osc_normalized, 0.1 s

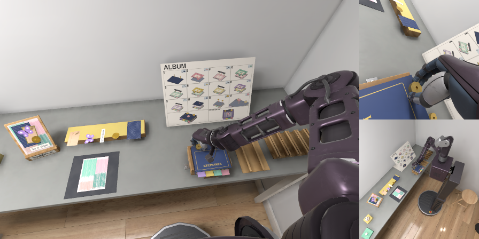R 427 -174 932, 0 1 -100, 87 48 1, 17, tips 13 23 104, 20 52 105, 5 54 105, -8 34 50, -18 34 45. Base. Camera 122 -21 1576, 57 -14 -81, -24 -97 0

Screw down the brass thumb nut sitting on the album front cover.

[-0.002, -0.003, -0.001, -0.006, 0.000, -0.328, 0.94, 0.000, 0.000, 0.000, 0.000, 0.000, 0.000, 0.000, 0.000, 0.000, 0.000, 0.000, 0.000, 0.000, 0.000, 0.000, 0.000, 0.000, 0.000]
